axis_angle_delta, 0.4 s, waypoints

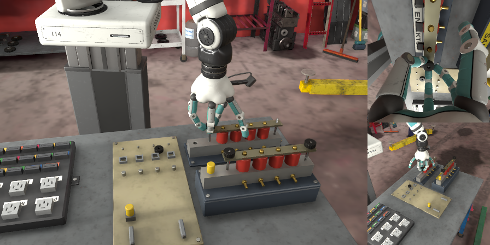R 345 396 960, 0 0 -100, 80 -60 0, 20, tips 0 -18 146, 89 -29 145, 10 15 147, -11 14 147, -88 -29 145. Camera 1068 368 1477, -81 -5 -58, -6 100 1

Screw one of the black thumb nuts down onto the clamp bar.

position: 0.0 0.1 0.1; rotation: 0.01 -0.01 -1.00 48.4; gripper: 0.6; thumb: 0.0 1.0 -0.5; index: 0.0 0.0 0.0; middle: -0.5 -0.9 -0.5; ring: 0.4 -0.9 -0.4; little: 0.0 0.0 0.0
